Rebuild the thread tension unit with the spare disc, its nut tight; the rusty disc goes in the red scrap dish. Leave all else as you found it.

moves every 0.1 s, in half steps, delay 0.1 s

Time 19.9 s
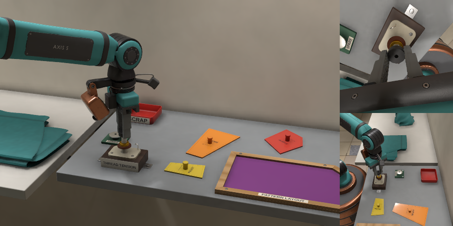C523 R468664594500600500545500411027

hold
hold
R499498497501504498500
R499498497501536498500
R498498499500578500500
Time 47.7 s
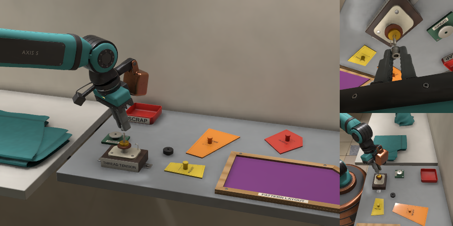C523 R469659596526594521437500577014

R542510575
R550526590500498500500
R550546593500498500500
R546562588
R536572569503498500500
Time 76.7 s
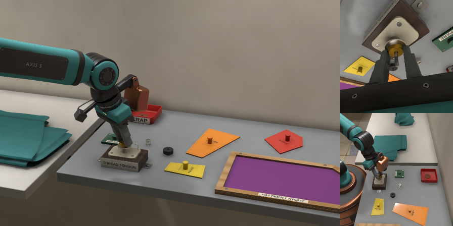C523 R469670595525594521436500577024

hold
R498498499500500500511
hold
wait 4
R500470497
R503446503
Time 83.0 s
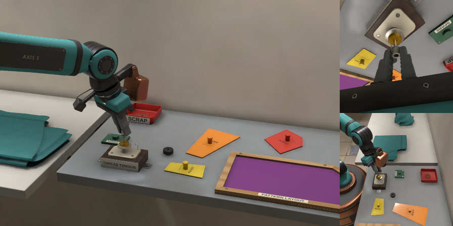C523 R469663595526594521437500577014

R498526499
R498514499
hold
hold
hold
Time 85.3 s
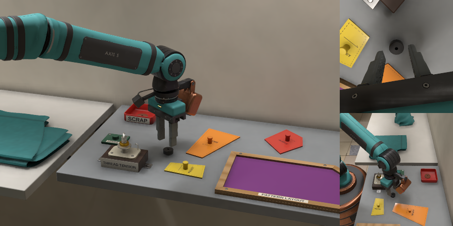C523 R498677608501600500437500577042

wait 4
R498498499
hold
hold
R497516500
R497532500
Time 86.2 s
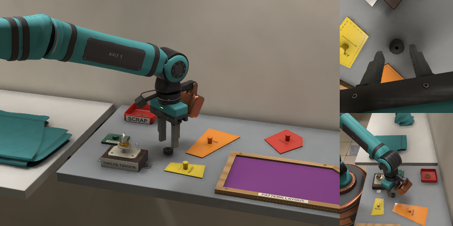C523 R498677608500600500437500577045

R497538500
R498528499
R497514497
hold
hold
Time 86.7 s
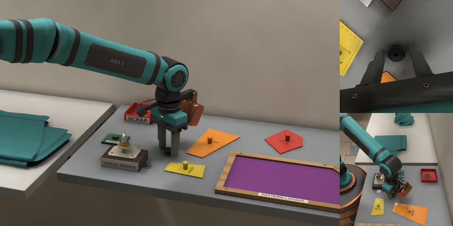C523 R498684608500600500437500577045

R498496499501500498477
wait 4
R498498499500500500493
hold
hold
R497470500500488500500
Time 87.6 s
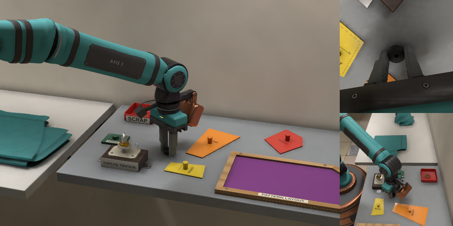C523 R498684608500600500437500577027

R496442499500472500500
R490410497498444499500
R483400492499418499500
R473408487500396500500
R465426482500386500500
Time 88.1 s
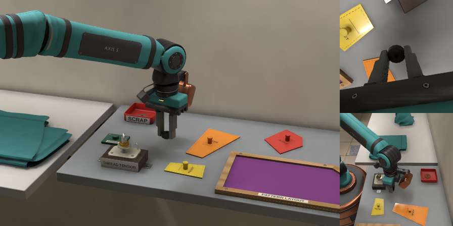C523 R496669607501600500412501547027

R457450479498380501500
R455464479498378500500
R452476479498378502500
R451482477500378502500
R449490476500378500500
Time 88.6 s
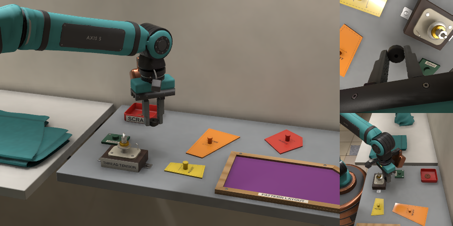C523 R487659603500600500411500455027

R447494475500378500500
R446498476500378500500
R447500476498378501500
R450500476498380501500
R452500478498388500500
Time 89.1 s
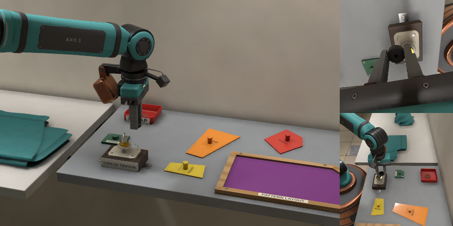C523 R475659597500600500488500401027

R459498481500408500500
R470498485500432500500
R484498491500462500500
hold
R496498498
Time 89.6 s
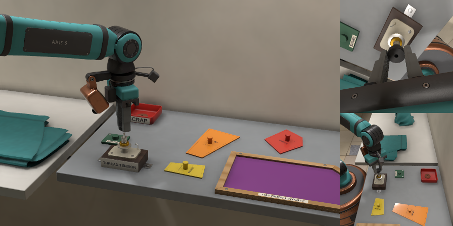C523 R468659594500600500545500411027

R498498499500500500500
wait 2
R498500499
R496502498
R496506498
R498506499
R498508499
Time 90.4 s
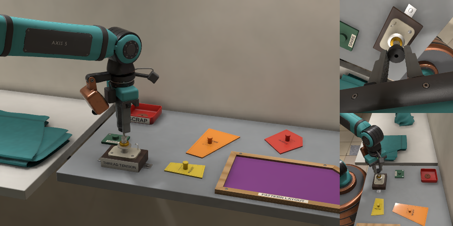C523 R468660594500600500545500411027

R498508499
R499510497
R499512497
hold
hold
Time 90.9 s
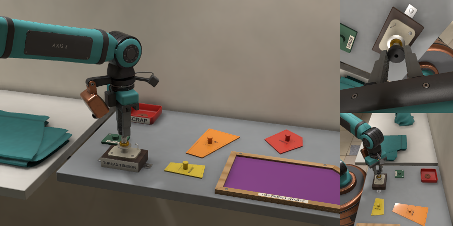C523 R468663594500600500545500411027

R498500499
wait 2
R498500499500546500500
R498500499500592500500
R498500499500624500500
R498500500500630500500
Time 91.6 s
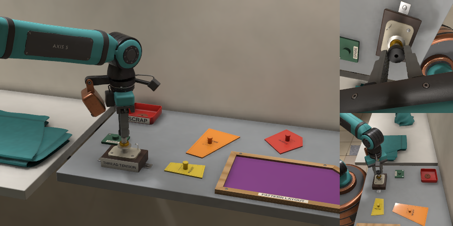C523 R468663594500600500501500400027

R498500498500632500500
R498500498502632500500
R497500499502632499500
R499500498500632500500
R499500499500632500500
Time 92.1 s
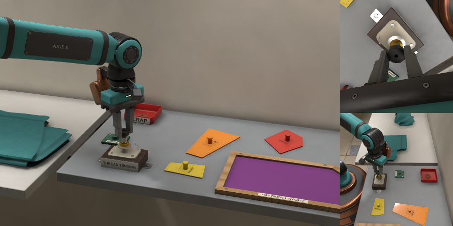C523 R468663594500600500414500449027

R498500499501632498500
R498500499501632498500
R498500500500632500500
R498500498502632500500
R499500498502632499500
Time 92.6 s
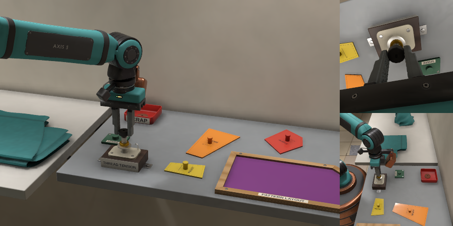C523 R468663594500600500412500548027

R499500498500632500500
R499500498500632500500
R498500499500632500500
R498500499500630500500
R498500500500630500500
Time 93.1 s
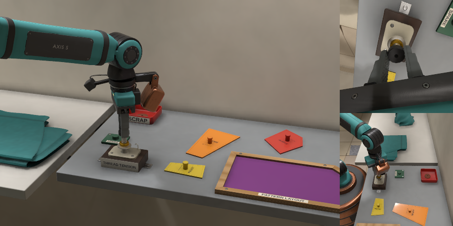C523 R468663594500600500497500600027

R498500498500632500500
R498500498500632500500
R499500498500632500500
R499500498500632500500
R499500499500632500500
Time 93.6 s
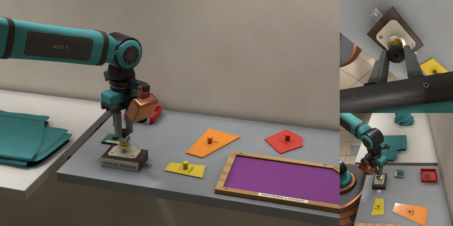C523 R468663594500600500579500561027

R498500499500632500500
R498500499500632500500
R498500498500632500500
R498500498500624500500
R498500499500584500500
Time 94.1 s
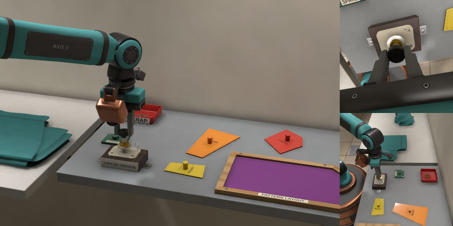C523 R468663594500600500589500454027

R499500498500542500500
hold
R499500498
hold
R499500498502500499510
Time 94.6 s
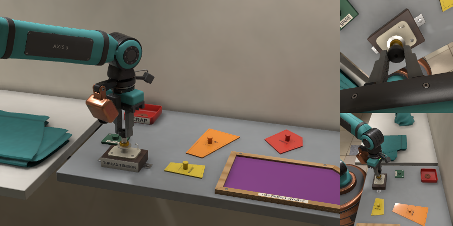C523 R468663594500600500579500439027

R499500498502500499509
hold
hold
R497498500500492500500
R497498500500456500500
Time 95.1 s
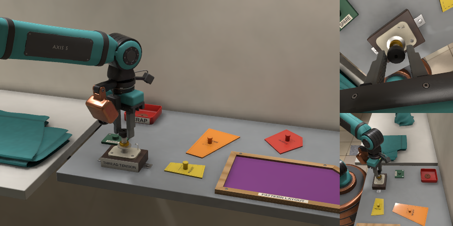C523 R468664594500600500580500440036

R497496500500414500500
R499496498499388498500
R499496498499378498500
R498498498500378500500
R498498498500376500500
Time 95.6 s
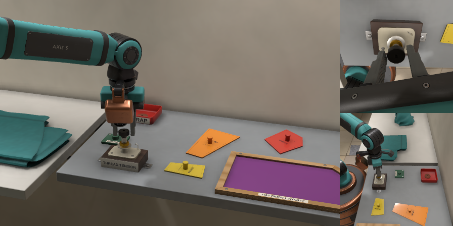C523 R468664594500600500599500517036

R498498498500378500500
R498498499499378497500
R498496499498378499500
R499496499500376500500
R498496497500376500500
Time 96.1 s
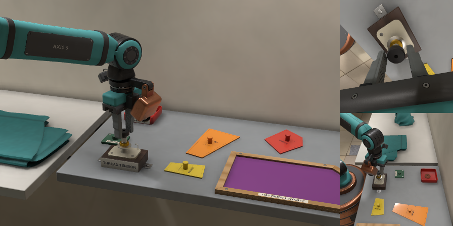C523 R468664594500600500550500587036

R497498499502378499500
R498498498500378500500
R498498498500378500500
R498498498500378500500
R498496499500378500500
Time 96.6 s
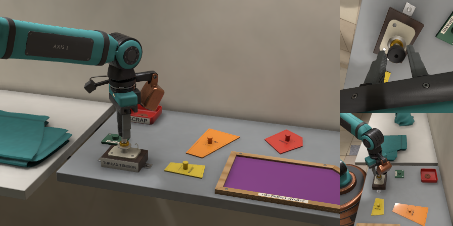C523 R468664594500600500456500590036

R498496499500376500500
R499498499500376500500
R499498498500378500500
R497498499500378500500
R498496498500378500500
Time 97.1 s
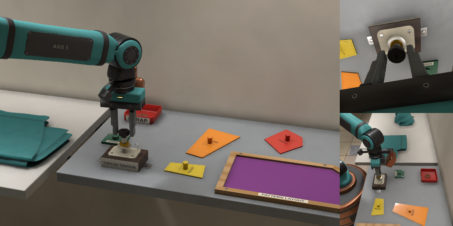C523 R468664594500600500401500513036

R498498498500376500500
R498498498500378500500
R498498499500378500500
R498496499500378500500
R499496499500376500500
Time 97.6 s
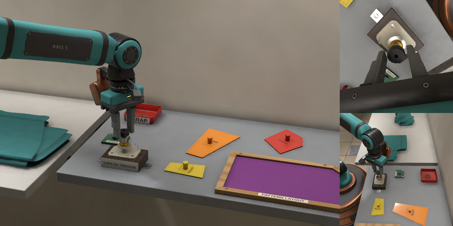C523 R468664594501600500434500425036

R499498498500376500500
R497498499498384501500
R498498498498422500500
R498498500500462500500
hold
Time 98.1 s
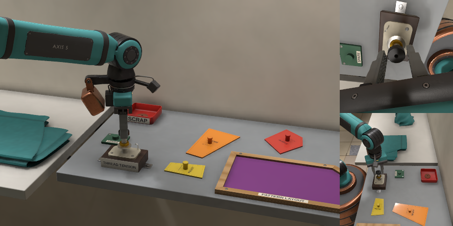C523 R468663594500600500512500401036

R498498498500500500485
R498496498
hold
hold
R498496498500508500500
R498496498500544500493
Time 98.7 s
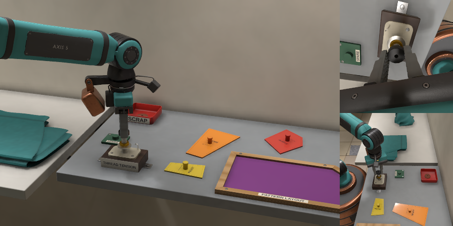C523 R468664594500600500513500401027

R498496498500584500500
R498496498500612500500
R498496498500620500500
R497496499500622500500
R499496498500624500500
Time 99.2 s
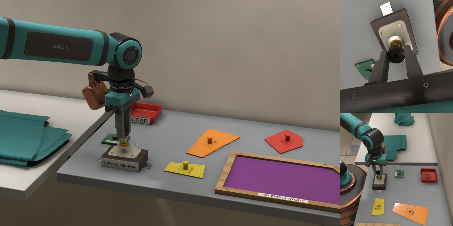C523 R468664594500600500452500412027

R499496498500624500500
R498496499500624500500
R498496499500622500500
R498496499500622500500
R498496498500622500500
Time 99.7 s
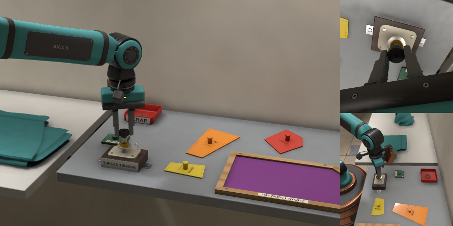C523 R468664594500600500400500501027

R498496498502624500500
R499496498502624499500
R499496498500622500500
R499496498500622500500
R498496499500622500500
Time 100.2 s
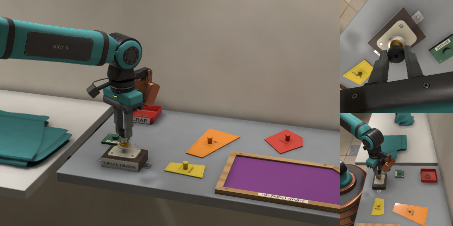C523 R468664594500600500445500584027

R498496499500624500500
R498496499500624500500
R498496498500622500500
R498496498500622500500
R499496498500622500500
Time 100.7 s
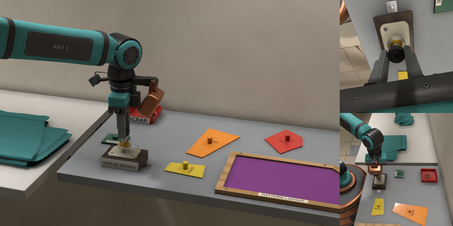C523 R468664594500600500539500592027

R499496498500624500500
R499496498500624500500
R498496499501622498500
R498496499501622498500
R498496499500622500500
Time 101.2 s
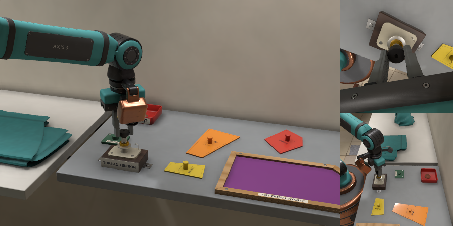C523 R468664594500600500598500518027

R498496498500624500500
R498496498500616500500
R499496498500580500500
hold
hold
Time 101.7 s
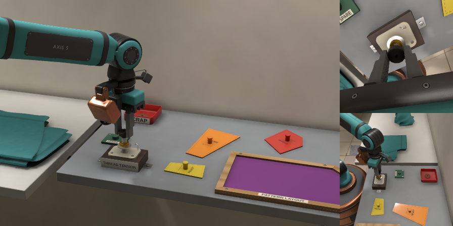C523 R468664594500600500580500440027

hold
hold
R499496498500500500510
R499496498500500500509
hold
hold
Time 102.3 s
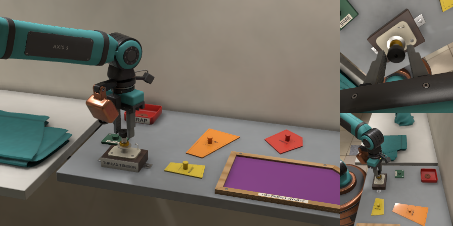C523 R468664594500600500579500439036

R497498500500476500500
R497498500500434500500
R497498500500398500500
R499498498500382500500
R499498498500378500500
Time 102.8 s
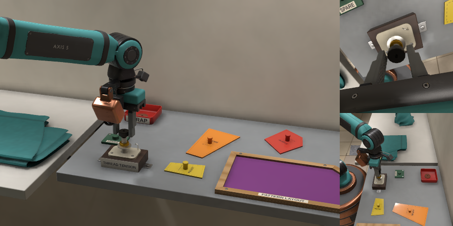C523 R468664594500600500595500469036

R498498498500378498500
R498498498500376498500
R496498499501376498500
R498498499500378500500
R498498499500378500500
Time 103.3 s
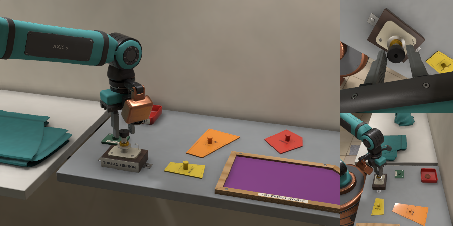C523 R468664594500600500572500569036

R499496498500378500500
R497496499500378500500
R497496499500378500500
R498498498500376500500
R498498498500376500500
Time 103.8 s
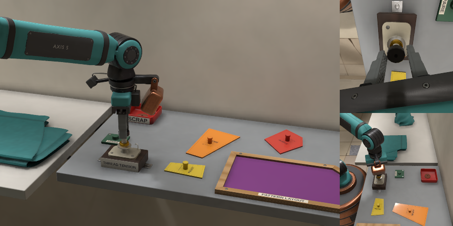C523 R468664594500600500484500599036

R499498498500378500500
R498498499500378500500
R498498499500378500500
R499498498500376500500
R499498498500378500500
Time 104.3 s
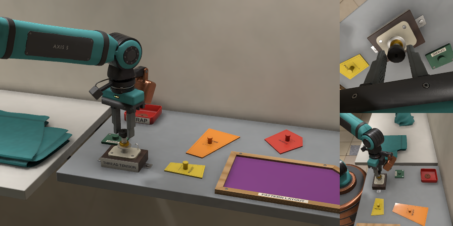C523 R468664594500600500409500541036

R497498499500378500500
R498498498500378500500
R498496498500376500500
R499496498500376500500
R498498499500378500500
